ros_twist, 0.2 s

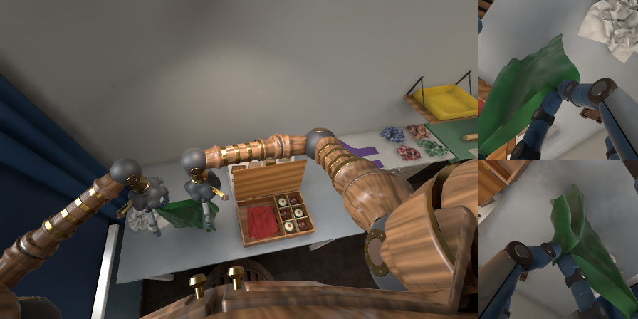R 448 62 359, 0 0 -100, 1 100 0, 0, tips 0 -9 179, 116 0 177, 0 10 179, -116 0 177. L 451 263 357, 0 0 -100, 1 100 0, 0, tips 0 12 179, 115 0 177, 0 -7 179, -115 0 177. Base. Camera 107 -11 1126, 55 -11 -83, -19 -98 0

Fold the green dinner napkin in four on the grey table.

right_twist: {linear: {x: -0.042, y: -0.010, z: 0.001}, angular: {x: 0.00, y: 0.00, z: 0.00}}
right_gripper: {position: 0.000}
right_thumb: {thumb_x: 0.000, thumb_y: 0.000, thumb_z: 0.000}
right_index: {index_x: 0.000, index_y: 0.000, index_z: 0.000}
right_middle: {middle_x: 0.000, middle_y: 0.000, middle_z: 0.000}
right_ring: {ring_x: 0.000, ring_y: 0.000, ring_z: 0.000}
left_twist: {linear: {x: -0.039, y: -0.008, z: 0.004}, angular: {x: 0.00, y: 0.00, z: 0.00}}
left_gripper: {position: 0.001}
left_thumb: {thumb_x: 0.000, thumb_y: 0.000, thumb_z: 0.000}
left_index: {index_x: 0.000, index_y: 0.000, index_z: 0.000}
left_middle: {middle_x: 0.000, middle_y: 0.000, middle_z: 0.000}
left_ring: {ring_x: 0.000, ring_y: 0.000, ring_z: 0.000}
cmd_vel: {linear: {x: 0.000, y: 0.000}, angular: {z: 0.00}}
